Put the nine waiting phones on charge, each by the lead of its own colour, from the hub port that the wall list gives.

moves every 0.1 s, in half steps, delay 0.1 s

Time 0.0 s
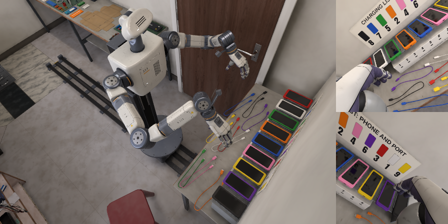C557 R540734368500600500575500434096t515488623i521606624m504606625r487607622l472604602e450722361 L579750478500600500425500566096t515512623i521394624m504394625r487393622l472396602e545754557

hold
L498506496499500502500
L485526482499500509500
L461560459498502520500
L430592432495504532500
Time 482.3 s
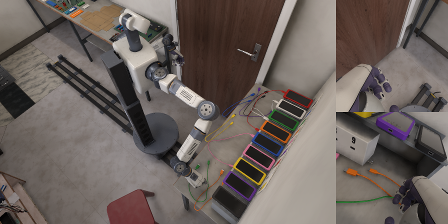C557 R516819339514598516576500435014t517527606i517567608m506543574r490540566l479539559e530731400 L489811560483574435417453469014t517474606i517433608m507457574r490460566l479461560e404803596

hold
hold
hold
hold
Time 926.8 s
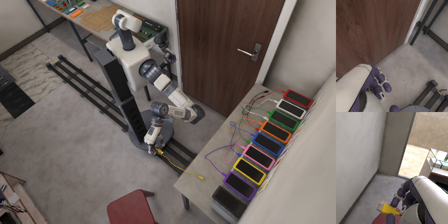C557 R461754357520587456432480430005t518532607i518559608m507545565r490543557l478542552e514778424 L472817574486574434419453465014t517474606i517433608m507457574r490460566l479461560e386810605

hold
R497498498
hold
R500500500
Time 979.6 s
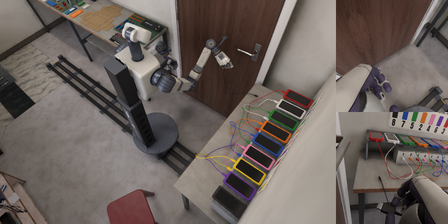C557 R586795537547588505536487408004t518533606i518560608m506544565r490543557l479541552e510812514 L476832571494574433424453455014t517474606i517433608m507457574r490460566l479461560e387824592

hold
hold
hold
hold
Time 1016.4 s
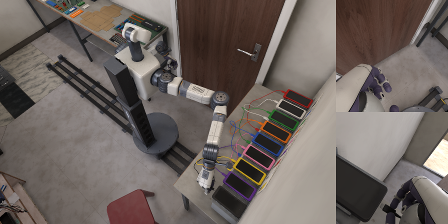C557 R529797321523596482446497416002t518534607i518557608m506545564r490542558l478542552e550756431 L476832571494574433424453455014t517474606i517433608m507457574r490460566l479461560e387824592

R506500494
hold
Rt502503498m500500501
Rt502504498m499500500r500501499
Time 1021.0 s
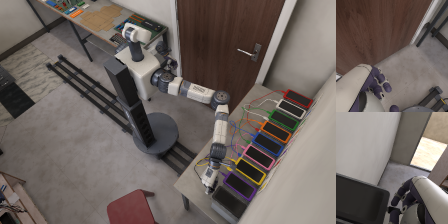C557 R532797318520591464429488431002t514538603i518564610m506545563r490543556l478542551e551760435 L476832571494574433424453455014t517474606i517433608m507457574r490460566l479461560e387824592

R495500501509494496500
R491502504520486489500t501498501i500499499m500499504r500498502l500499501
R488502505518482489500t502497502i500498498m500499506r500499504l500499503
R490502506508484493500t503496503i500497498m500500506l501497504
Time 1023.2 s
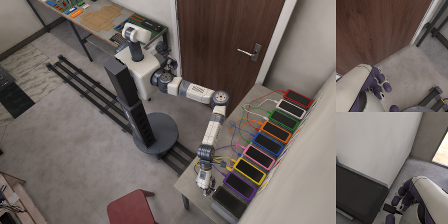C557 R530799319538589474444500417005t518533607i518561608m506544574r490540566l478540559e550755431 L476832571494574433424453455014t517474606i517433608m507457574r490460566l479461560e387824592

Ri501494500
Rt500498499i500498498
Rt501502497i501496496m500500498r500501498l500500498
Rt501506496i501494495m500500497r500500497
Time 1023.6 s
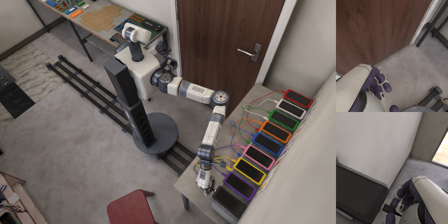C557 R530799319538589474444500417003t518533607i518558608m506544574r490540566l478540559e550755431 L476832571494574433424453455014t517474606i517433608m507457574r490460566l479461560e387824592

Rm500500497l501500497
Rt500507497i501493497m500500497r500500497
Rm500500497r500500497l501501498
Rm500500497r500500497l501501498
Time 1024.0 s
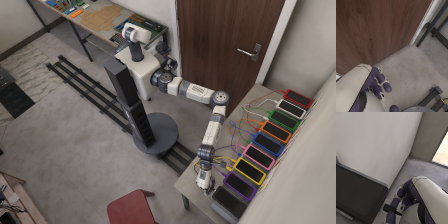C557 R530799319538589474444500417001t518535605i519557607m506544570r490540562l479540556e550755431 L476832571494574433424453455014t517474606i517433608m507457574r490460566l479461560e387824592

Rm500500497r500500497l500500498
Rm500500497l500500498
Rm500500497r500501497l500500498
hold
Rm500501497l500501498
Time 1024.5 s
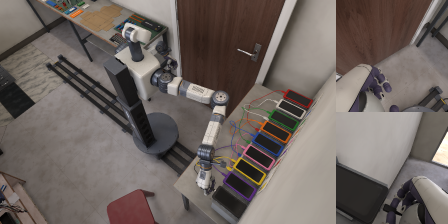C557 R530799319538589474444500417001t518535605i518557607m506544565r490541558l479540553e550755431 L476832571494574433424453455014t517474606i517433608m507457574r490460566l479461560e387824592

hold
R500500500501500503500r499501499
R502498501505506507500
R503496502509510512500
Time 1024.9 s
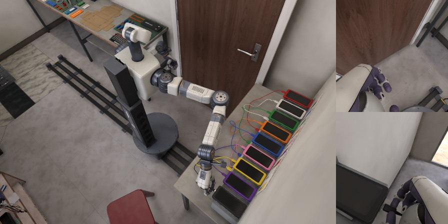C557 R530799319536590475443500418001t518535605i518557607m506545563r490541557l478541551e550755431 L476832571494574433424453455014t517474606i517433608m507457574r490460566l479461560e387824592

R506494501511512513500r500502499
R504496500509512512500
hold
R502500501
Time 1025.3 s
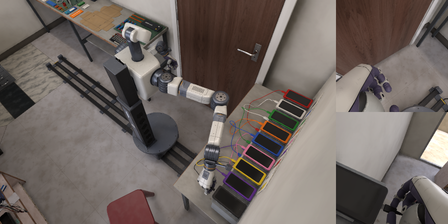C557 R530798320526594478436500423001t517535605i518557607m506545563r490543556l478541551e550756431 L476832571494574433424453455014t517474606i517433608m507457574r490460566l479461560e387824592

hold
hold
hold
R503500499500502500500t501509496i502490495m500500501r500500501
R505500499500506500500t503518490i504482488m500500502r500499501l500500501
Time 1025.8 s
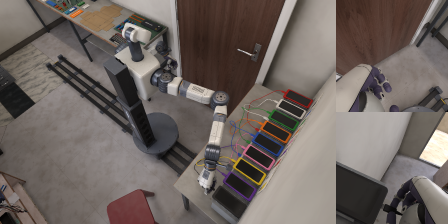C557 R530798320526594478436500423001t517535605i518557607m506545563r490543556l478541551e550756431 L476832571494574433424453455014t517474606i517433608m507457574r490460566l479461560e387824592

R508500498500508500500t505527481i507474479m500500501
R511500497500508500500t505528480i507474478
Rt506528479i507473478m500500499l500500499
R509500496r500501499
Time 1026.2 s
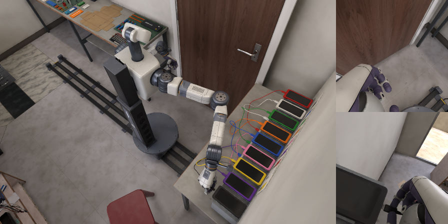C557 R530798320525594477432500426000t516536605i519556607m506545564r490542557l478541552e550756431 L476832571494574433424453455014t517474606i517433608m507457574r490460566l479461560e387824592

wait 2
R510502494
R513502494
R516504493
R517504491
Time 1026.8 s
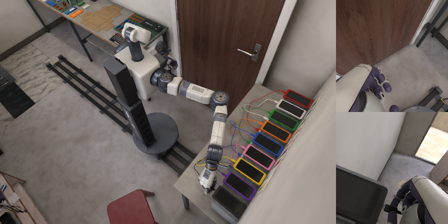C557 R530798320525594477432500427000t516537605i519557607m507545563r490543556l478541551e550756431 L476832571494574433424453455014t517474606i517433608m507457574r490460566l479461560e387824592

hold
hold
R518504492
R520504493
R523504492
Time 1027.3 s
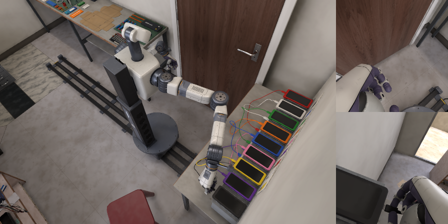C557 R531798320525594477432500427000t515537605i518557607m507545563r490543556l478541551e550756431 L476832571494574433424454455014t517474606i517433608m507457574r490460566l479461560e387824592

hold
R524506491
hold
hold
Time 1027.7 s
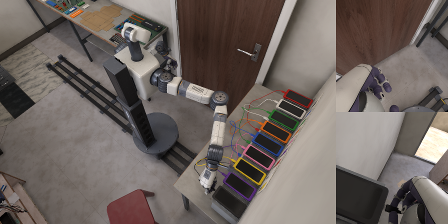C557 R531798320525594477431500427000t514538605i518557608m507545563r490543556l478541551e550757431 L476832571494574433424454455014t517474606i517433608m507457574r490460566l479461560e387824592

hold
R515504495495500504500
R508502498493500508500
R510502499492502509500
R513502498491502508500
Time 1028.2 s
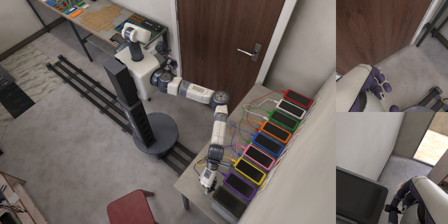C557 R531798320522594473431496428000t515537605i518557608m507545563r490543556l478541551e550757432 L476832571494574433424453455014t517474606i517433608m507457574r490460566l479461560e387824592

R514502496
R517504494498500503500
R518504492
R520504493499500502500
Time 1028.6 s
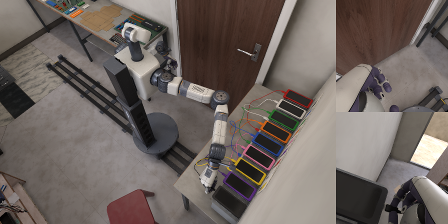C557 R531798320519594470430492429000t515538605i518558608m507545563r490543556l478541551e551759434 L476832571494574433424454455014t517474606i517433608m507457574r490460566l479461560e387824592

hold
hold
R512502495500502500500
R506502497498508499500
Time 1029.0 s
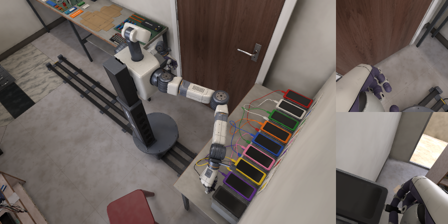C557 R531798320519593470429492430000t514538605i518558608m507545563r490543556l478541551e551759434 L476832571494574433424454455014t517474606i517433608m507457574r490460566l479461560e387824592

R501502498499514497500
R498500499499516497500
hold
hold
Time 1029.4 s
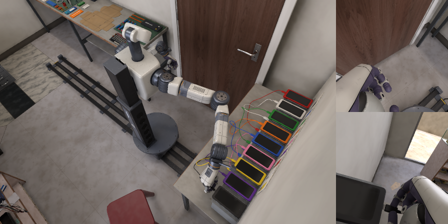C557 R531798320519593468423493437000t515537605i518558608m507545563r490543556l478541551e551760434 L476832571494574433424453455014t517474606i517433608m507457574r490460566l479461560e387824591

hold
hold
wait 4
R503500495
R504502493
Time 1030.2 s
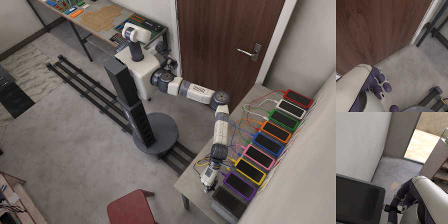C557 R531798320518593468423493437000t516537605i518558608m507545563r490543556l478541551e551760434 L476832571494574433424453455014t517474606i517433608m507457574r490460566l479461560e387824592

R508502491
R510502490
R511502488
R514504487
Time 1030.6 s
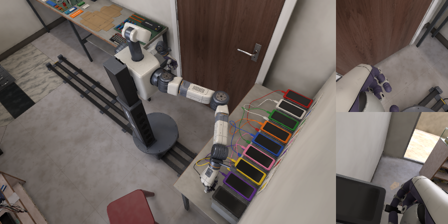C557 R531798320518593468422493437000t515538605i518558608m507545563r490543556l478541551e550760433 L476832571494574433424453455014t517474606i517433608m507457574r490460566l479461560e387824592

R514504487
hold
hold
R514504487
R514504487499494502500
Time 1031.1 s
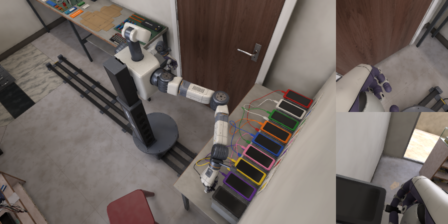C557 R531798319518593467422493437000t514538605i518558608m507545563r490543556l478541551e550760433 L476832571494574433424453455014t517474606i517433608m507457574r490460566l479461560e387824592

R515504486499492502500
R517504487500490500500
R517504487500490500500
R518506485501490503500
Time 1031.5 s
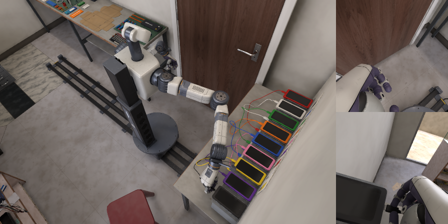C557 R531798319520593468425494434000t514538605i518558608m507545563r490543556l478541551e550760433 L476832571494574433424453455014t517474606i517433608m507457574r490460566l479461560e387824592

R518506485501492503500
R520506486
R520504486499496502500
hold
hold
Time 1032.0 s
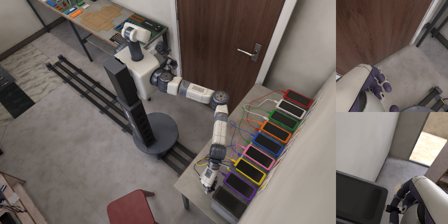C557 R531798319520593469428493431000t513538604i518558608m507545563r490543556l478541551e550759433 L476832571494574433424454455014t517474606i517433608m507457574r490460566l479461560e387824592

R519506488
hold
R519504488502502501500
R516504488503510502500
R516504488504514505500
R516502488503514506500
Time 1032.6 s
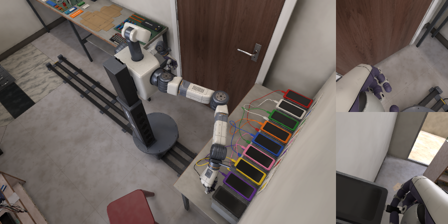C557 R531798319519593469425494434000t513538604i518558608m507545563r490543556l478541551e550759433 L476832571494574433424454455014t517474606i517433608m507457574r490460566l479461560e387824592

R516502488502508504500
hold
hold
hold
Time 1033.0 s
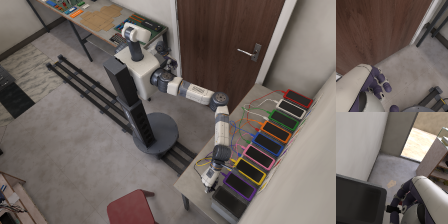C557 R531798319516594470421494439000t512538604i518558608m507545563r490543556l478541551e550760432 L476832571494574433424453455014t517474606i517433608m507457574r490460566l479461560e387824592

R509504492497494501500
R505502496497490501500
R501502498497488498500
R497502501497490498500
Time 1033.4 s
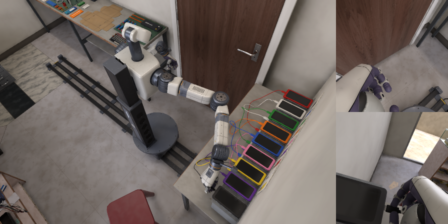C557 R531798319517594470424493436000t514538605i518558608m507545563r490543556l478541551e550760433 L476832571494574433424453455014t517474606i517433608m507457574r490460566l479461560e387824592

R497500501497492498500
hold
R501500498
Rt506526479i507472477m500500499
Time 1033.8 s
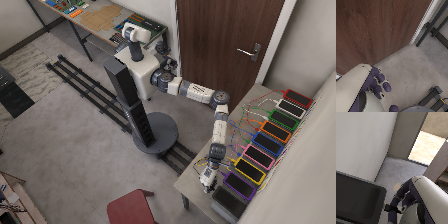C557 R531798320520593469427493432000t515538605i518558608m507545563r490543556l478541551e551759434 L476832571494574433424453455014t517474606i517433608m507457574r490460566l479461560e387824591

hold
hold
hold
R499500502
R496500502
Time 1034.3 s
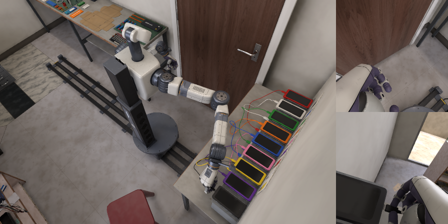C557 R531798320520593469427493433000t515538605i518558608m507545562r490543556l478541551e551759434 L476832571494574433424453455014t517474606i517433608m507457574r490460566l479461560e387824592

R495500504
R495500504
hold
hold
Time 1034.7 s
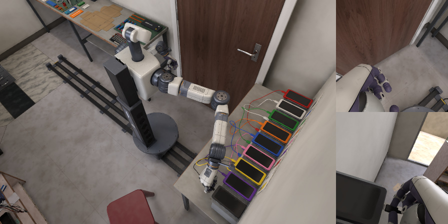C557 R530798320520593469426493433000t515538605i519558608m507545562r490543556l478541551e551759434 L476832571494574433424453455014t517474606i517433608m507457574r490460566l479461560e387824592

hold
R498500499499490502500
R495498497501480503500
R497498498502482501500
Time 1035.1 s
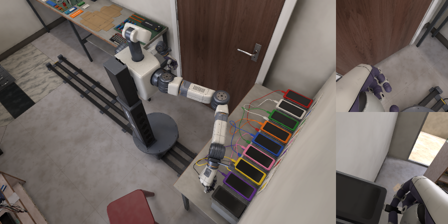C557 R530798320520593469428493431000t515538605i519558608m507545562r490543556l478541551e551759434 L476832571494574433424453455014t517474606i517433608m507457574r490460566l479461560e387824592

R497500501500494500500
R501500503498510499500
R502500504498522499500
R504500505498528499500
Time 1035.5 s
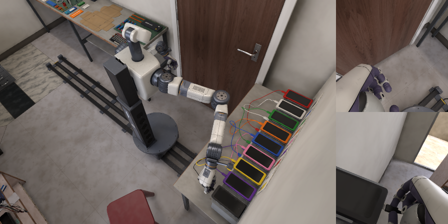C557 R529798320522593470432493427000t515538605i519558608m507545562r490543556l478541551e551758434 L476832571494574433424453455014t517474606i517433608m507457574r490460566l479461560e387824592

R504500505498528499500
R502500504501518498500
R499500502501504498500
R498498499500490500500
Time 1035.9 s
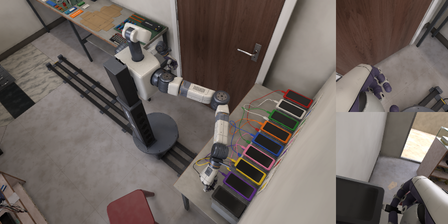C557 R530798321517593466420493441000t515538605i519558608m507545562r490543556l478541551e551761435 L476832571494574433424453455014t517474606i517433608m507457574r490460566l479461560e387824592

R497498498501480503500
R497500498501484503500
R496500500500492500500e501486498
hold
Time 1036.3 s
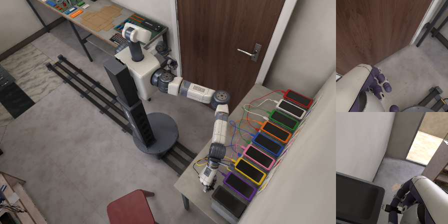C557 R529798321519593468426492433000t515538605i519557608m507545562r490543556l478541551e551759435 L476832571494574433424453455014t517474606i517433608m507457574r490460566l479461560e387824592

Rt505526479
hold
hold
hold
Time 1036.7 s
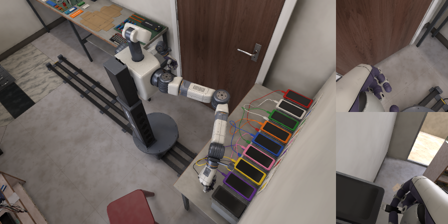C557 R529798321520593468426493433000t514538605i519558608m507545562r490543556l478541551e551758435 L476832571494574433424453455014t517474606i517433608m507457574r490460566l479461560e387824592

hold
R503500499508502493500
R503500499513502489500
R502500497510502490500
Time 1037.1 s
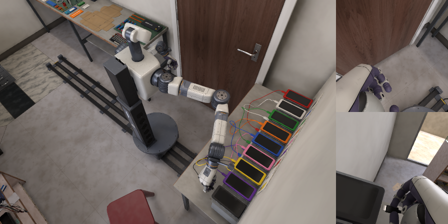C557 R529798321521593470426495433000t512538605i519557607m507545562r490543556l478541551e551757434 L476832571494574433424453455014t517474606i517433608m507457574r490460566l479461560e387824592

R505500496505500496500
R505498496
R505500496t509526478i506473479
R505500496
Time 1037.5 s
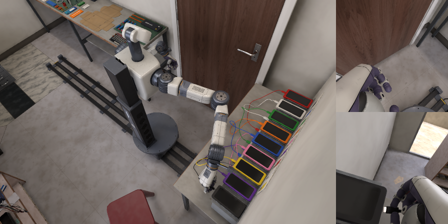C557 R530798320525594475425502433000t511538605i519557607m507545562r490543556l478541551e550756432 L476832571494574433424453455014t517474606i517433608m507457574r490460566l479461560e387824592

R505500496500502500500
hold
R501500498
hold
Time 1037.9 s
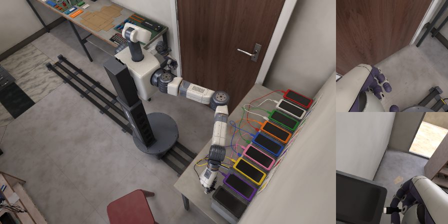C557 R531798320524594474425502434000t510538605i519556607m507545562r490543556l478541551e550756431 L476832571494574433424453455014t517474606i517433608m507457574r490460566l479461560e387824592

hold
hold
Rt511526477i506473480
hold
hold
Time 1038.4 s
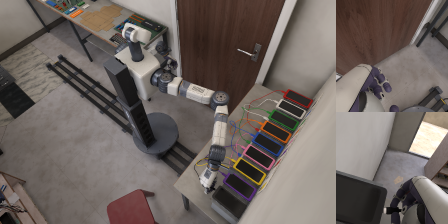C557 R531798320524594474425502434000t510538605i519556607m507545562r490543556l478541551e550756431 L476832571494574433424453455014t517474606i517433608m507457574r490460566l479461560e387824592

hold
hold
hold
hold
hold
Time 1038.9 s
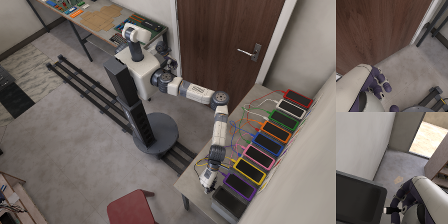C557 R531798320525594474425502434000t510538605i519556607m507545562r490543556l478541551e550756431 L476832571494574433424453455014t517474606i517433608m507457574r490460566l479461560e387824592

hold
hold
Rt512526476i506473481
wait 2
R503500499
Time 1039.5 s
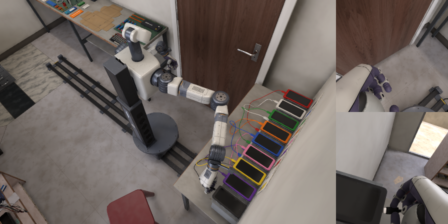C557 R531798320525594474425502434000t510538605i519556607m507545562r490543556l478541551e550756431 L476832571494574433424453455014t517474606i517433608m507457574r490460566l479461560e387824592

hold
hold
hold
R500500500t511525476i505475482
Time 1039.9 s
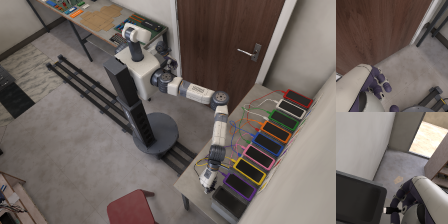C557 R531798320525594474425502434000t511538605i519556607m507545562r490543556l478541551e550756431 L476832571494574433424453455014t517474606i517433608m507457574r490460566l479461560e387824592

R499500502t510522480i504478486r500500499l500501500
R495500504t509519484i503482491m500501499l500501499
R492500507t509516487i502486494
R489500507t508513490i501490496
R493500505t505512490m500500501l501500500
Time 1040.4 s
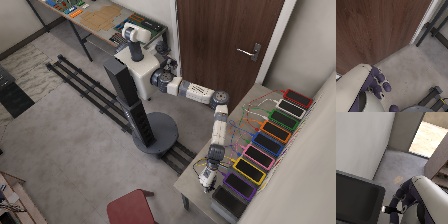C557 R530798320524594474425502434000t513537606i519556609m507546562r490543555l477542550e550756432 L476832571494574433424453455014t517474606i517433608m507457574r490460566l479461560e387824592

R495500504t503511491i501491496
R499500502l501500501
Rt503510492i501493497
Rt503510493
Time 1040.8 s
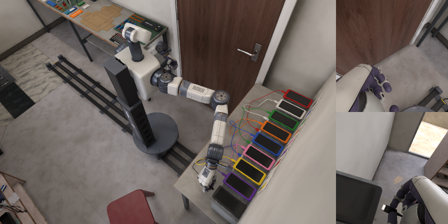C557 R529798321524594474425502434000t515536606i518556609m507546562r490543555l478542550e550756432 L476832571494574433424453455014t517474606i517433608m507457574r490460566l479461560e387824592

Rt502509493
Rt502509494
R497502501
R482510511
